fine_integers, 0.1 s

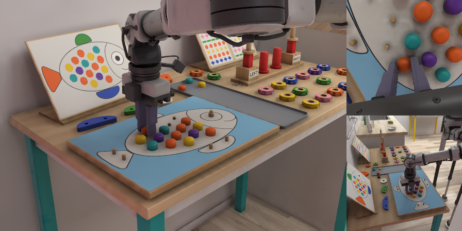R 692 105 804, 1 0 -100, -94 34 -1, 23. Base. Camera 254 837 1200, 41 -82 -40, -89 -45 -1
69194,10453,80420,-17985,25678,-45,2282,0,0,0

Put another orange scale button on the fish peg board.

69199,10469,80416,-18002,25682,-56,0,-1,2,-1
